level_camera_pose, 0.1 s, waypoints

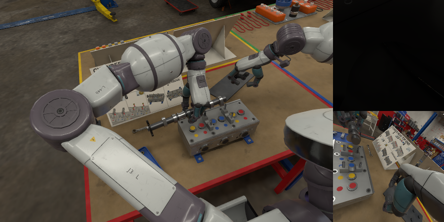R 292 592 674, 1 100 0, -91 1 41, 13, tips 24 35 134, 26 82 135, 9 55 92. L 31 539 472, -29 96 0, -44 -13 89, 14, tips 18 -35 152, 23 -82 154, 9 -56 78. Base. Camera 752, -7 73 68, 100 9 0
R573648419501600500409501541013t500500500i500500500m500500500 L508635368471596500456487589014t500500500i500500500m500500500 B500500500

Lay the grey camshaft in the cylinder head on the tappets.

R573648418500600500409500542014i500501500 L518633371471596503467487593000t506469489i505530489
